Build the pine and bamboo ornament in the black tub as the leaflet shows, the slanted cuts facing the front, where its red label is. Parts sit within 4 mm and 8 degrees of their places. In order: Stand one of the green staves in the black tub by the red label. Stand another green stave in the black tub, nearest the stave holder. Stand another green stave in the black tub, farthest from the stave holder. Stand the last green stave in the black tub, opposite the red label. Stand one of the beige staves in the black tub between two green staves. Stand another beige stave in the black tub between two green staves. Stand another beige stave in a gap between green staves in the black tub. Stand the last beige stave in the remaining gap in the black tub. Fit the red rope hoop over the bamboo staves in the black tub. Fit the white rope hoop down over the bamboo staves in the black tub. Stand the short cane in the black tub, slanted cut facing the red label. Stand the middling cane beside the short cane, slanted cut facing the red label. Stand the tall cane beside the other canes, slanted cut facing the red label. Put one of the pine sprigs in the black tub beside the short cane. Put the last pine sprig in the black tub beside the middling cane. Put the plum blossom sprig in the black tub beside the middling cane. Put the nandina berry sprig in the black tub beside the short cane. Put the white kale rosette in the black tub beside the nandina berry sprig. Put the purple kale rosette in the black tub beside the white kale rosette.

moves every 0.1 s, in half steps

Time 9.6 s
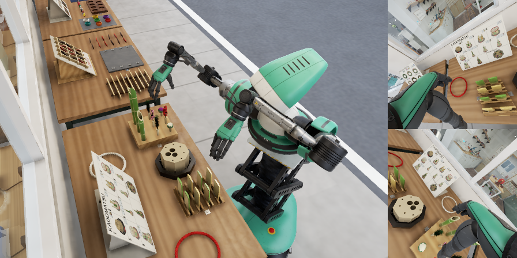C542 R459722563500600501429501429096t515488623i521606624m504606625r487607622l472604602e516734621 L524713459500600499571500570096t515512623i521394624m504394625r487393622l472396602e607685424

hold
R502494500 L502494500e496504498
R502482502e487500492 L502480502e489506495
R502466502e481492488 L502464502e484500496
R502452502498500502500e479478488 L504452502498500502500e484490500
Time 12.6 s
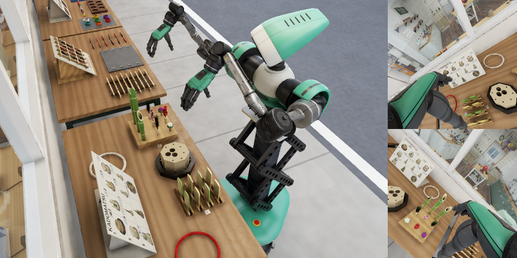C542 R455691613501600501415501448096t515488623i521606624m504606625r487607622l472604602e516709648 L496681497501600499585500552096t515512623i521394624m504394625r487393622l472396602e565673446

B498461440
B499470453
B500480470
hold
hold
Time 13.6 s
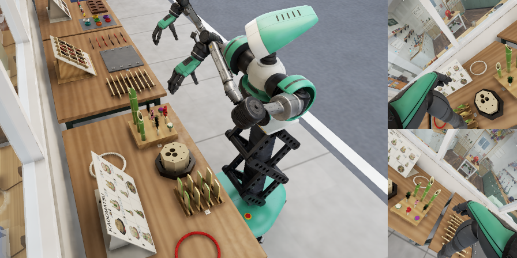C542 R459691638500600501409501458096t515488623i521606624m504606625r487607622l472604602e524709669 L485681518500600499591500542096t515512623i521394624m504394625r487393622l472396602e545673463

hold
hold
hold
hold
hold
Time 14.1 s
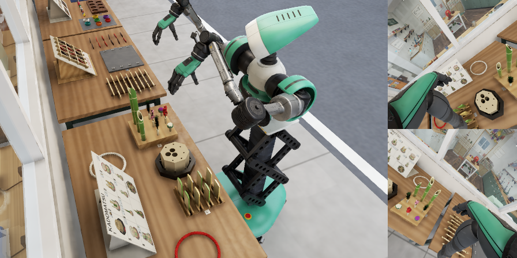C542 R459691638500600501409501458096t515488623i521606624m504606625r487607622l472604602e524709669 L486681517500600499591500542096t515512623i521394624m504394625r487393622l472396602e545673462

Li501500500r500513502l500503502
Li502500500m501500500r500540494l502524507
Li502500500m502500500r502560468l506556494
Lm502500500r503549450l507560465
Lr502522455l504535454
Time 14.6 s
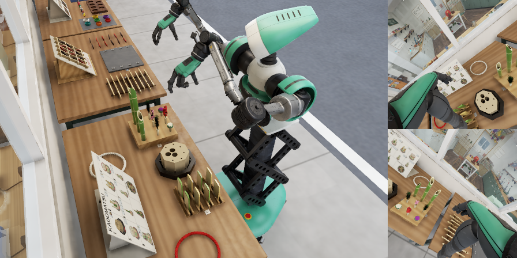C542 R459691637500600501409501458096t515488623i521606624m504606625r487607622l472604602e524709669 L486681517500600499591500542096t515512623i523394624m506394625r490459581l479461583e545673462

Lr501504477l501507469
Ll500499487
Lt500499500i500503501m500501500r500500497l501499495
L501512492t500494501i500510501m500507500e507500491
L500530484t500489501i500514501m500512500e519500476
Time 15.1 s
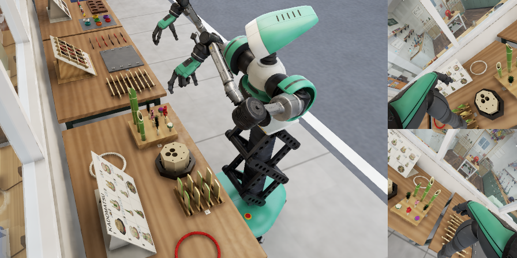C542 R459691638500600501409501458096t515488623i521606624m504606625r487607622l472604602e524709669 L485683516500600499591500542093t515508624i523402626m506398625r490460566l479461560e545673462

L497552470t500485501i501512500m500512500e535500458
L495572457t500487500i501511500m500512500e546496451
L496586449t500488500i500511500m500512500e546512449
L496592445t500487500i500511500m500512500e540532450
L494594445t500487500i500511500m500512500e537546456
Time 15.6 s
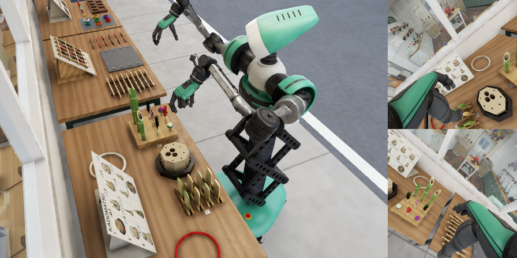C542 R459691638500600501409501458096t515488623i521606624m504606625r487607622l472604602e525709669 L484701506500600499591500542056t515489624i524419626m506417625r490460566l479461560e555676450

L494596445t500490500i500512500m500512500
L494596447t500491500i500506500m500512500
L496596447500500502500t500492500i500506500m500505500
L496594445t500497500m500504500
L494594445i500501500m500501500
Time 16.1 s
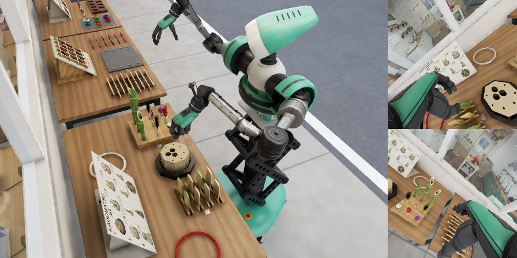C542 R459690638500600501409501458096t515488623i521606624m504606625r487607622l472604602e524709669 L483728491500600499591500542029t515475624i524432626m506431625r490460566l479461560e565689441

L494596445t500494499i499504499m500505499r500500499l500500499
L494596447t500499500i500501500m500501500r500499500
L494596445
L494594447t500501500r500500501
L496594447500500502500i500499500
